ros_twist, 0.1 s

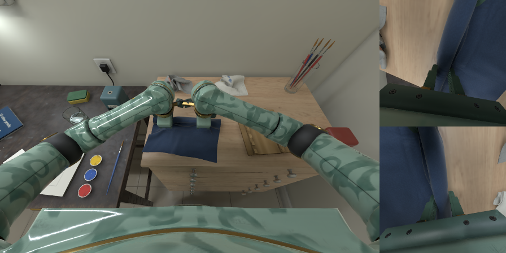R 477 -48 848, 28 0 -96, 96 0 28, 28. L 481 86 847, 29 0 -96, -96 1 -29, 26. Base. Head 0 58. Camera 143 0 1339, 53 0 -85, 0 -100 0

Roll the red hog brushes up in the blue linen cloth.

right_twist: {linear: {x: 0.007, y: 0.002, z: 0.009}, angular: {x: 0.01, y: -0.51, z: -0.02}}
right_gripper: {position: 0.025}
left_twist: {linear: {x: 0.007, y: 0.000, z: 0.008}, angular: {x: 0.04, y: -0.51, z: 0.01}}
left_gripper: {position: 0.023}
cmd_vel: {linear: {x: 0.000, y: 0.000}, angular: {z: 0.00}}
head: {pan: 0.00, tilt: 0.00}
